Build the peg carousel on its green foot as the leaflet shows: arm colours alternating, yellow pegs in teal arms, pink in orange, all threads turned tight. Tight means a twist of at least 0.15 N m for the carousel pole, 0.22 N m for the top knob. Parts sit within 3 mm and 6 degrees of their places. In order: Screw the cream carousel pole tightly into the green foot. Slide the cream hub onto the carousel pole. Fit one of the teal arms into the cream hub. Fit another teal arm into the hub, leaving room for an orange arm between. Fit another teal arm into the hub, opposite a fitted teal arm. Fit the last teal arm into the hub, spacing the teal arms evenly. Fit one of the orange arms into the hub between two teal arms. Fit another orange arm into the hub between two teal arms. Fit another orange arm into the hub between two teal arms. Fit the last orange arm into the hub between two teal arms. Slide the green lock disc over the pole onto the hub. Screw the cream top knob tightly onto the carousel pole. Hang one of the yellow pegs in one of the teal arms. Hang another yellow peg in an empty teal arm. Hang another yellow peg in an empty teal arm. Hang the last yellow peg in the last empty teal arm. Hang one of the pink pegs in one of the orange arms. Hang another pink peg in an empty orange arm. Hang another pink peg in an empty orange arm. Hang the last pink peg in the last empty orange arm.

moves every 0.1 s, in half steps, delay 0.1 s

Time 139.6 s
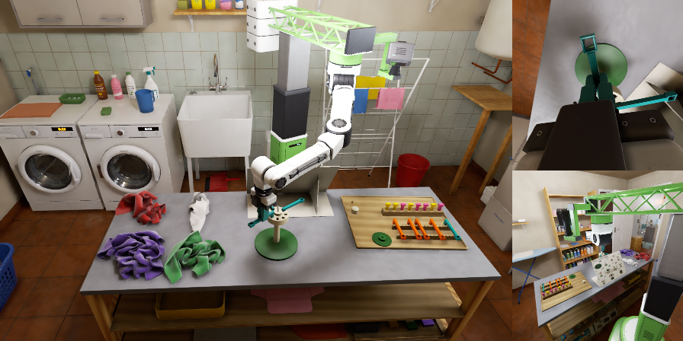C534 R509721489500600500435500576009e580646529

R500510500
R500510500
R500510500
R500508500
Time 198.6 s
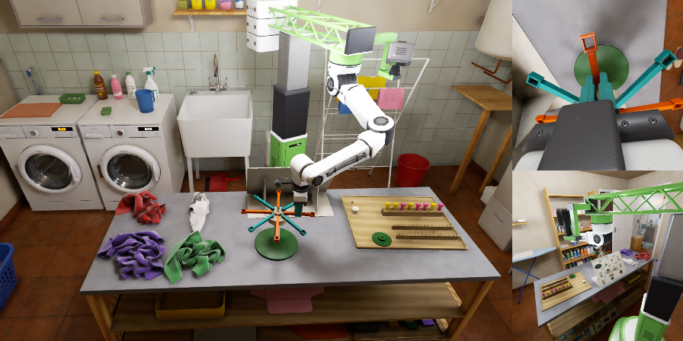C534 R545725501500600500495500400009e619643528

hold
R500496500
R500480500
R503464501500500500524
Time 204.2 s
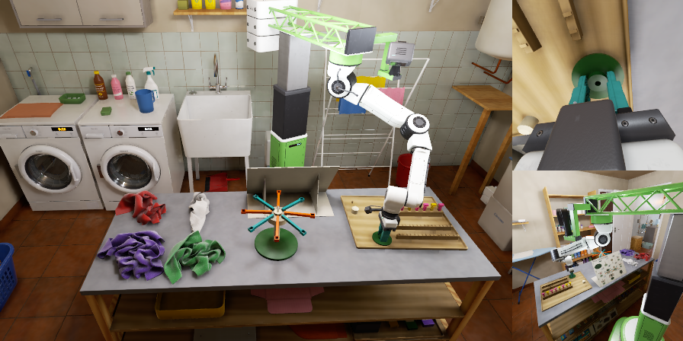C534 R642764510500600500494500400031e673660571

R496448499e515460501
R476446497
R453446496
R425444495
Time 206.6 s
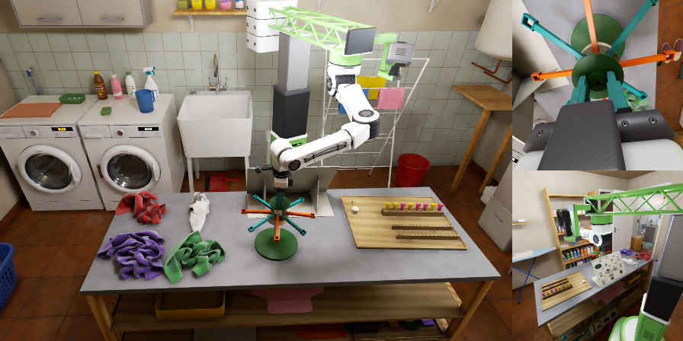C534 R526710502500600500495500400031e604635525

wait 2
R501500502
hold
R501504502
R500508500
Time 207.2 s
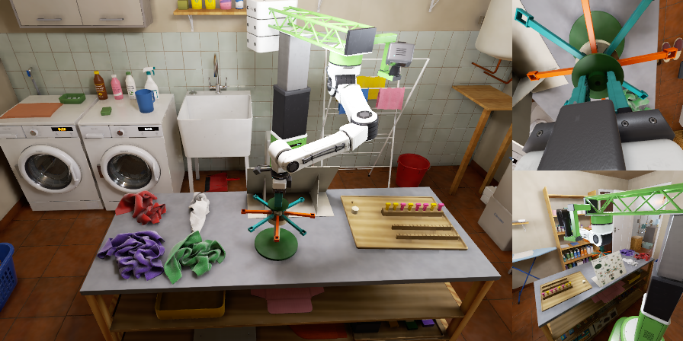C534 R525711502500600500495500400031e602636525

R500510500
R500510500
R500510500
R500510500
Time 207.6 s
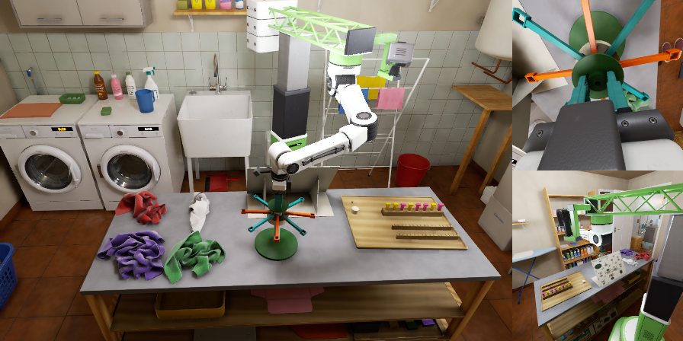C534 R525714502500600500494500400031e602638525

R500510500
R500510500
R500512500
R501512502
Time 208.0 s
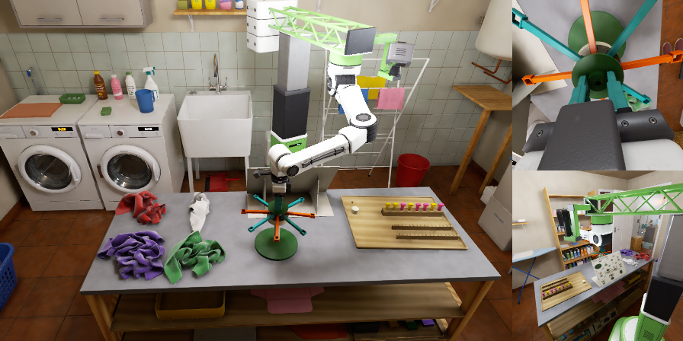C534 R525716502500600500494500400031e602639526

R501510502
R500510500
R500510500
R500510500
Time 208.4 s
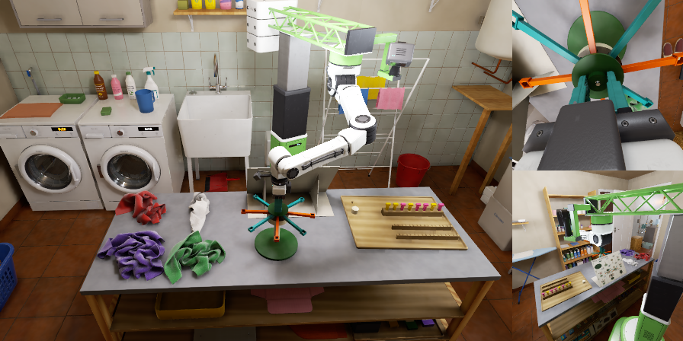C534 R525718502500600500495500400031e601641526

R500510500
R500510500e498498501
hold
hold
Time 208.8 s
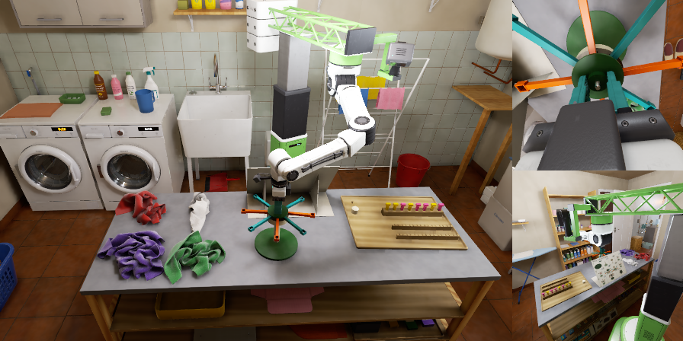C534 R525721502500600500494500400031e601642526

hold
hold
hold
Re503524503
Re507548508
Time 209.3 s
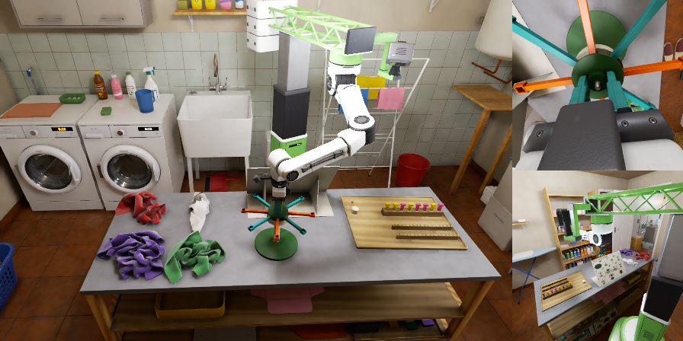C534 R525721502500600500494500400031e601641526

R501502502e506556511
Re506552513
Re502552514
Re499552515
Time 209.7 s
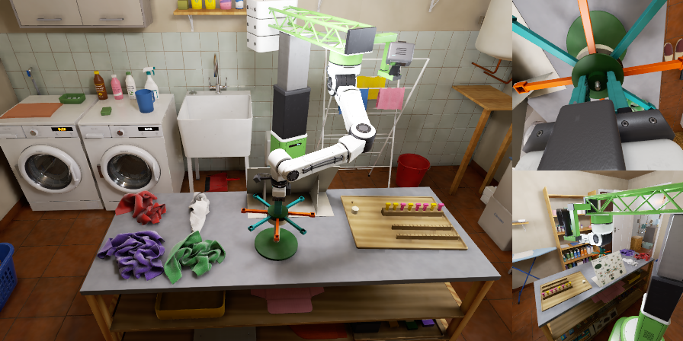C534 R525721502500600500495500400031e602651528

hold
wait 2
R500502500500500500513
hold
hold
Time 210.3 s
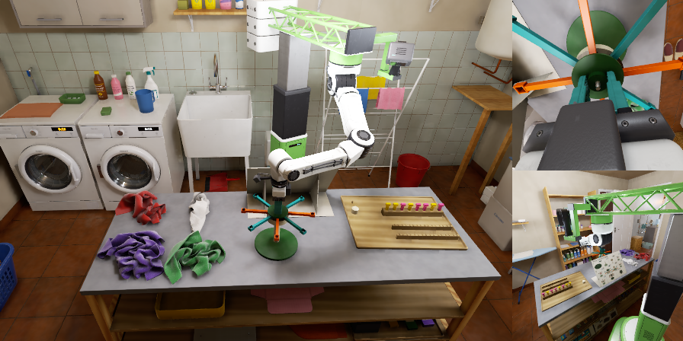C534 R525721502500600500495500400031e602658530

hold
hold
hold
hold
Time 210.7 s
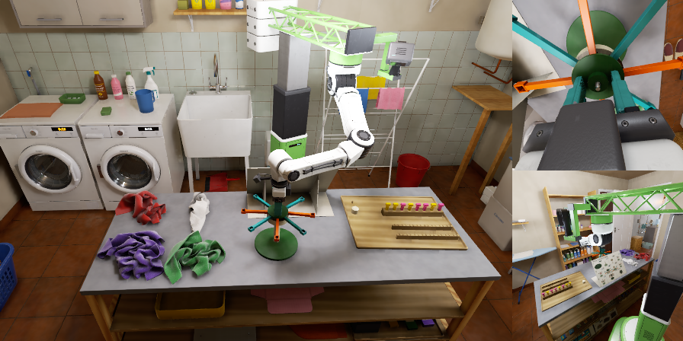C534 R525721502500600500495500400044e602658530

R500488500
R500468500
R503456501
R506458504
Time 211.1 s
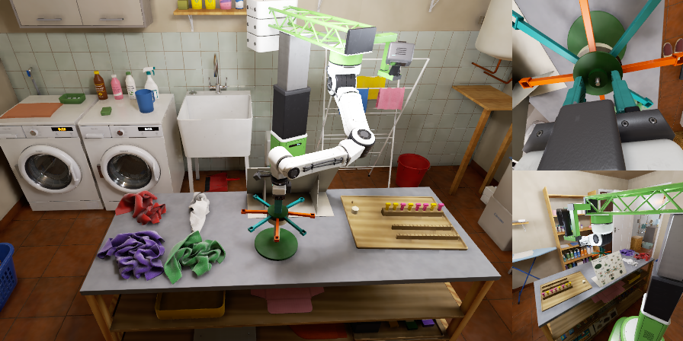C534 R525717502500600500494500400044e603657529

R523468514500502500500
R546480525500504500500
R574494539500508500500e580506512
R594504552500514500500e599508521
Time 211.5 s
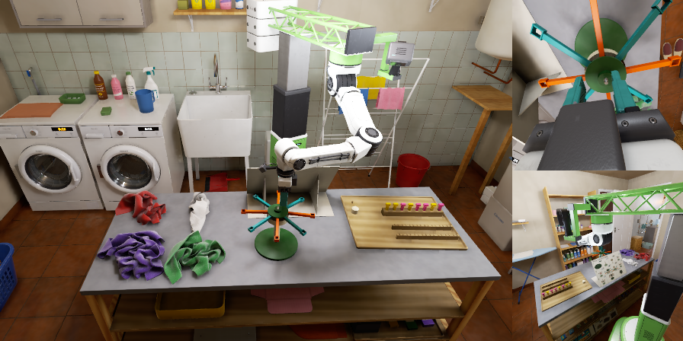C534 R530711505500600500493500400044e609655529

R607508558502518499500e611510531
R610512561502520499500e612512542
R611516563502520499500e611514552
R611516563502520499500e610512561
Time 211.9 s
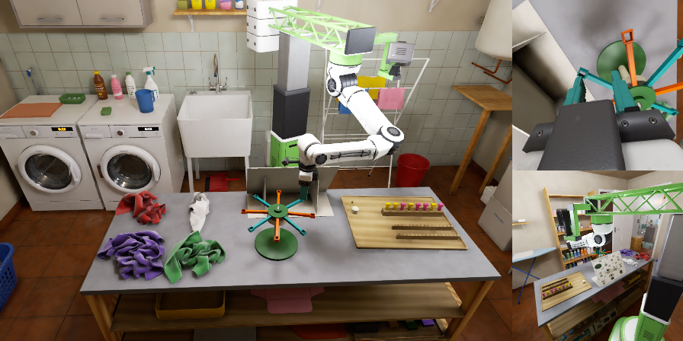C534 R555713518500600499479499402044e632657536

R610514561502520499500e606508569
R612514561501520497500e604500576
R612516561501520497500e605494586
R612516561500520500500e601488598
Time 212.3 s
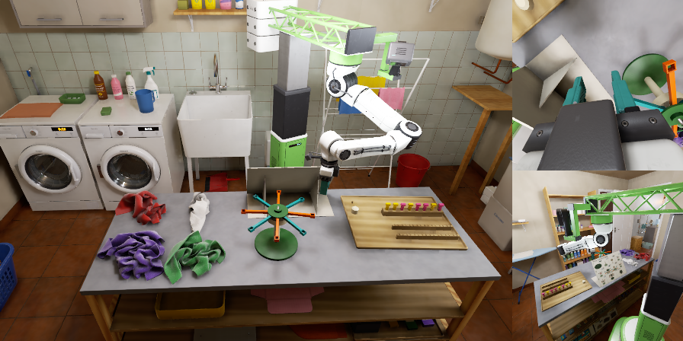C534 R579716531500600500465500406044e656659551

R612514561500520500500e596482608
R612514561502520499500e588476617
R610516561502520499500e577470622
R608518560502518499500e566466626
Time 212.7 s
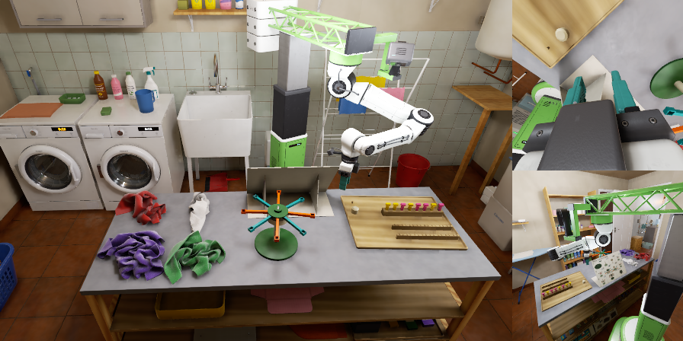C534 R600719543500600499453499412044e676655574

R592520552502514499500e549470614
R574522541500508500500e528478592
R548530526
R523538512
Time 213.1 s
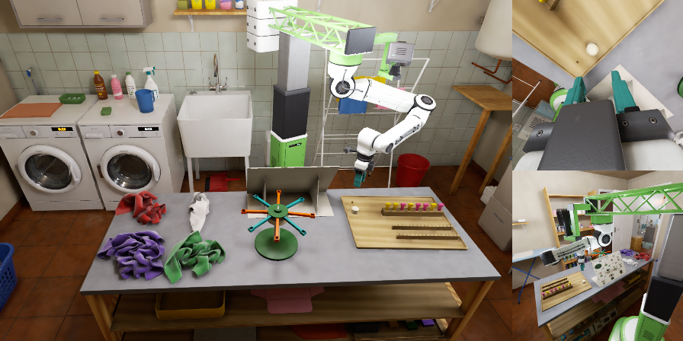C534 R621725555500600500444499417044e688649599

R505558503
R501582502
R500596500e484550497
R500598500
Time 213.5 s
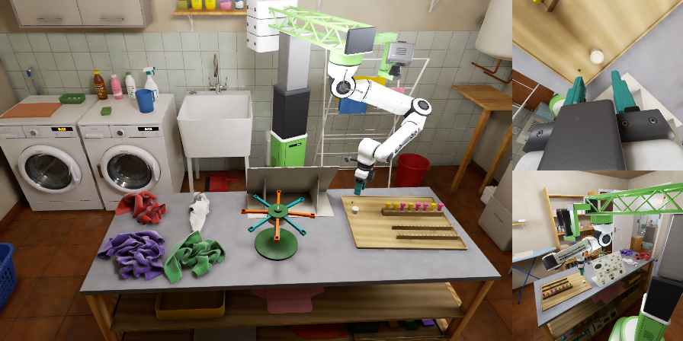C534 R623739556499600500444500417044e687656604

R500582500499502498500
R500556500
R500530500500500500500
hold
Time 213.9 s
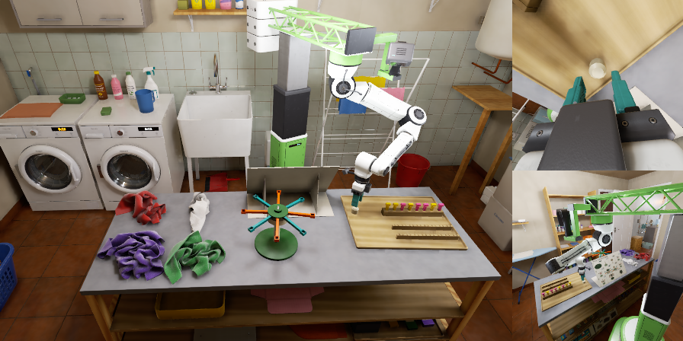C534 R623755555500600500443500418044e683665603

R500502500
hold
hold
R500508500
R500520500
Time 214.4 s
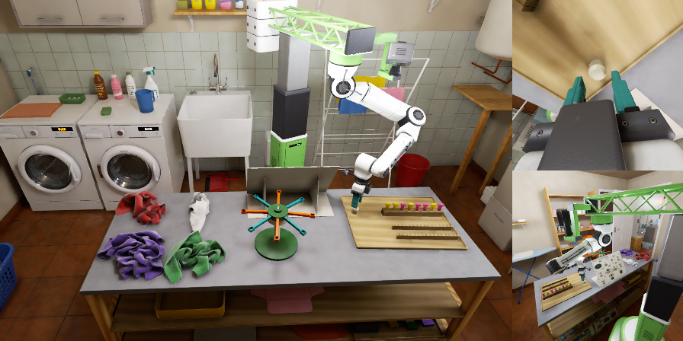C534 R623756555500600500443500418044e683666603

R500534500
R500542500
R498538501e490516495
R500524500500500500477
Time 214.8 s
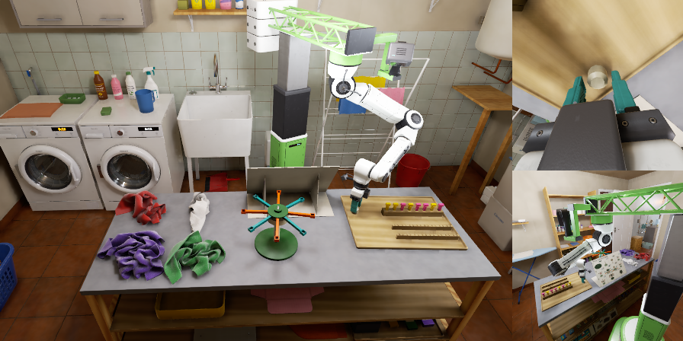C534 R623764555500600500444500417044e681670603

R500512500
R501506502
R498502501
hold
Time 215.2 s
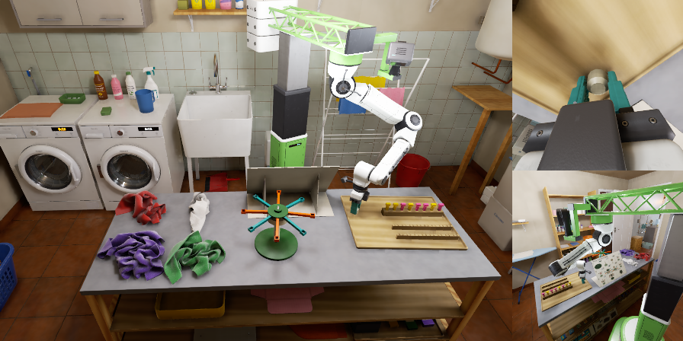C534 R623766555500600500444500417034e680671603

R500500500
hold
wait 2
R500480500
R500454500
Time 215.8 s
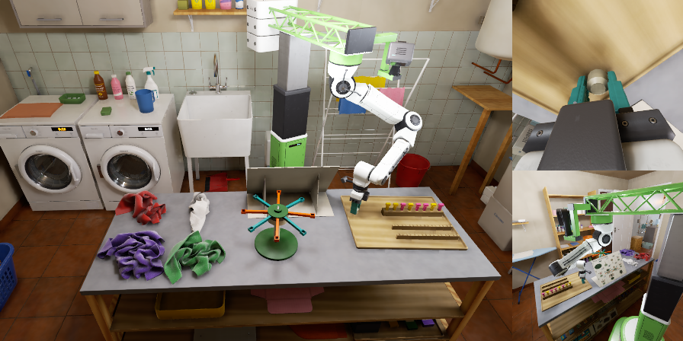C534 R623766555500600500444500417033e680671603

R500422500
R500396500e524444496
R498380501e525434494
R498378501e520432491
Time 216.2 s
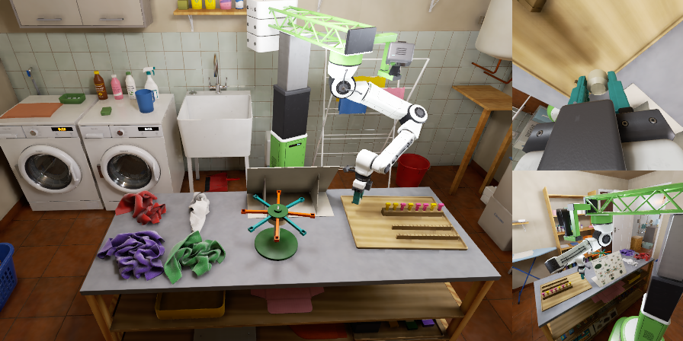C534 R623751555500600500444500417033e684663603

R500394500
R497416499
R487440494
R472458484500498500500
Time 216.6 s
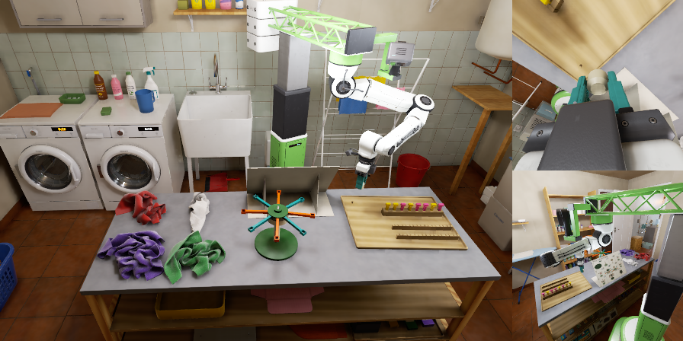C534 R623727555500600500444500417033e688651603

R444470470500492500500e480508426
R418474455500486500500e463520392
R400476444500480500500e445530375
R390478439500474500500e427534370
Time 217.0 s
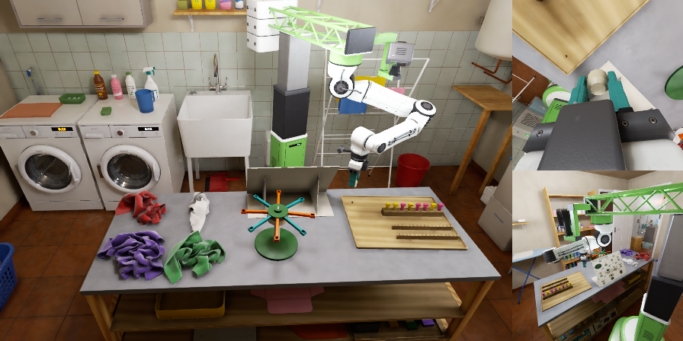C534 R609720548500600500450500413033e684651588

R385480438500472500500e413530373
R384482439498472501500e406524383
R386482438498474501500e399516394
R386482438498474501500e396510405
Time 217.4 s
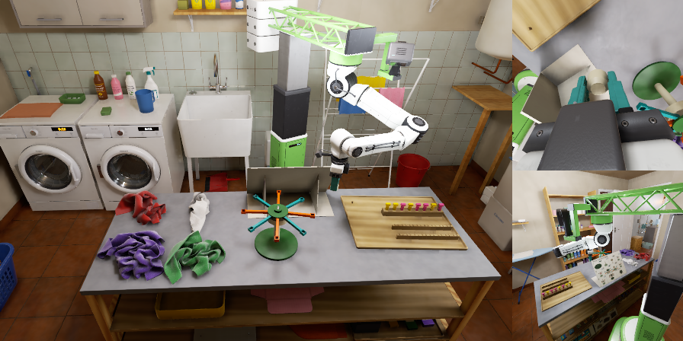C534 R584716534500600500469500405033e666658561

R386482438498472501500e391506415
R386482438498472501500e390498426
R385482436498474501500e389492435
R387482436498474501500e385490444
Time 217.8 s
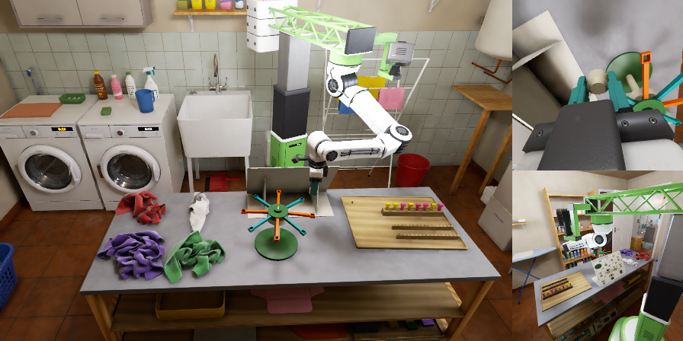C534 R559712521500600501489501401033e642659542

R387482436498472501500e386484453
R389484437498474501500e385480462
R400490444498480501500e397480472
R418498453498488501500
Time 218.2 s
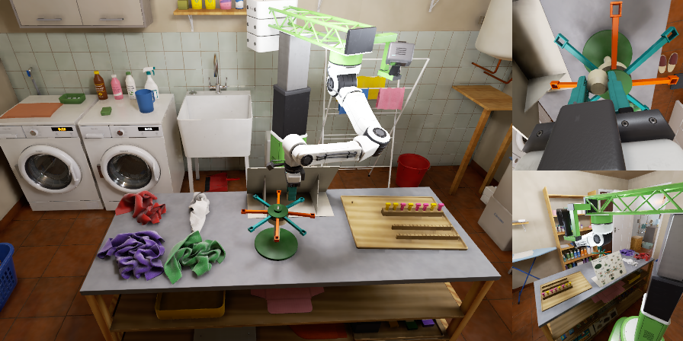C534 R538709509501600501506501400033e617656531

R447508467496494501500
R472514479
R493512490
hold
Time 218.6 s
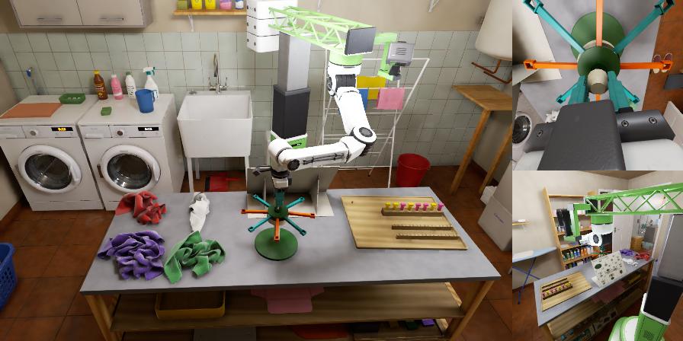C534 R525711502500600500512500401033e603654529

hold
hold
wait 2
R501498497
hold
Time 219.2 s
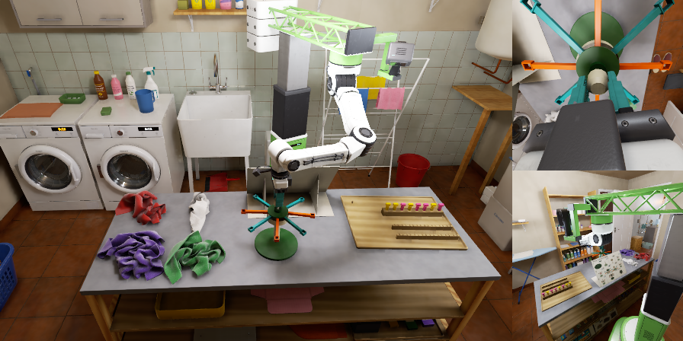C534 R525711502500600500512500401033e603655529

hold
hold
R501502502
R499504503
R499508503
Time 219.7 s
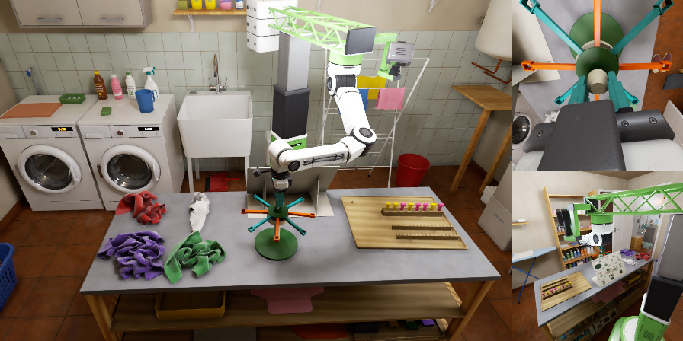C534 R525711502500600500512499401033e603655529

R498508501
R500508500
R500508500
R501510502
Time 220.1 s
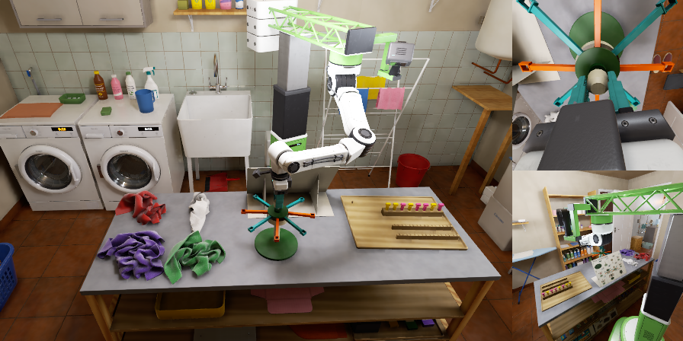C534 R525713502500600500512500401033e603656529

R501510502
R500508500
R500508500
R500506500
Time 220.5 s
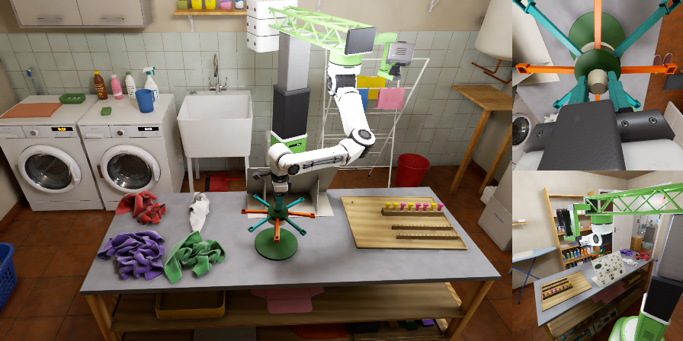C534 R525715502500600500512500401033e603657529

R500500500
hold
R500500500500500500500
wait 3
R500500500500548500504
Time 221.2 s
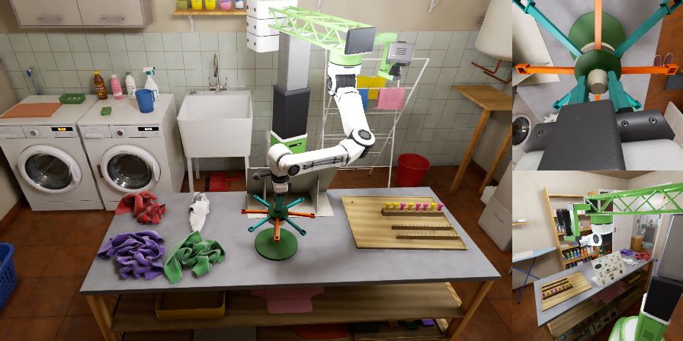C534 R525715502500600500512500401033e603657530

R500500500500596500500
R500500500500614500500e503482495
R500500500500614500500
R500500500500614500500e503482495
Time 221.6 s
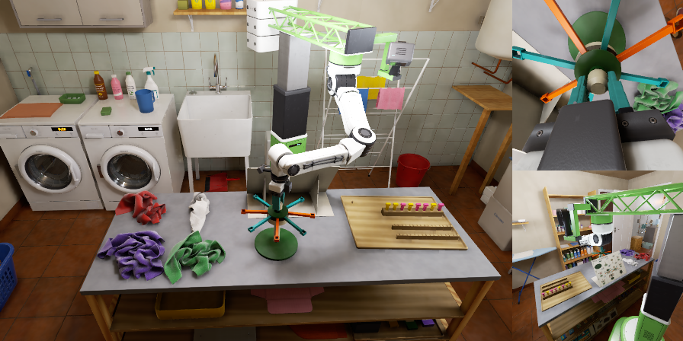C534 R525715502500600500448500414033e603655529

R500500500500614500500
R500500500500614500500
R500500500500616500500e501484496
R500500500500616500500
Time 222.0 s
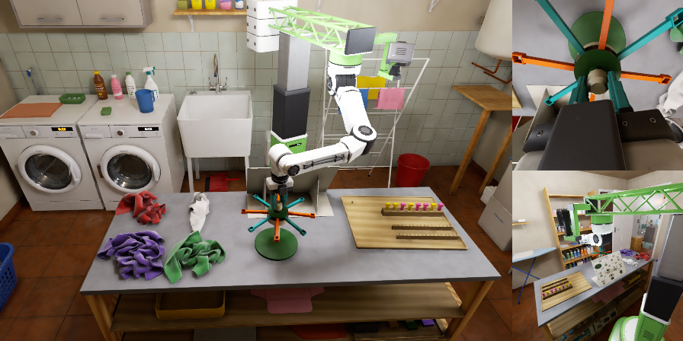C534 R525715502500600500402500483033e603653528

R502500499500614500500
R502500499500614500500e501486497
R500500500500616500500
R500500500499616498500
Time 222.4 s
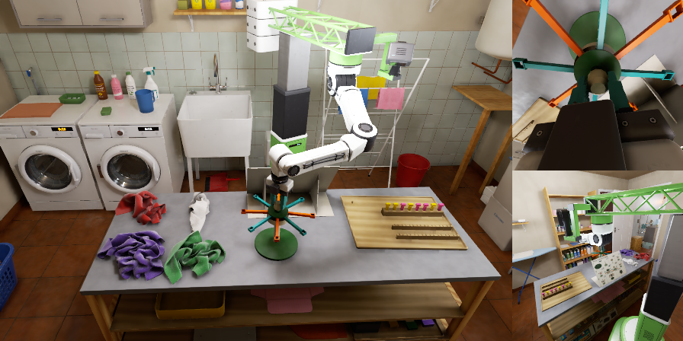C534 R525715502500600500423500563033e603649527

R500500500500614500500e497488497
R502500499500614500500
R502500499500616500500
R500500500500616500500e499488498
